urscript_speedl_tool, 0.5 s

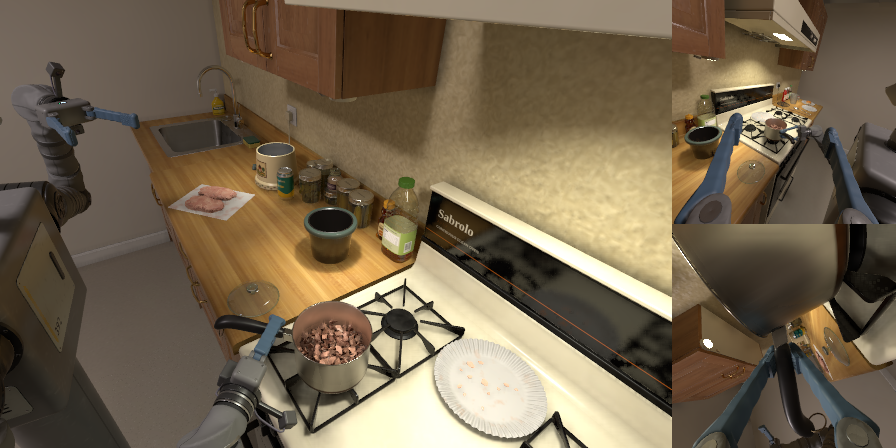R -113 574 490, 22 7 97, -31 95 1, 11. L -493 258 750, 87 7 -49, -49 -2 -87, 124. Camera 704, 1 55 84, 100 -2 0

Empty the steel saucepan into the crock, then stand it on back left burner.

speedl(in_tool([-0.004, -0.039, 0.006, 0.01, 0.00, -0.04]), a=5) # right
rq_move(254) # right
speedl(in_tool([0.000, 0.000, 0.000, 0.00, 0.00, 0.00]), a=5) # left
rq_move(0) # left
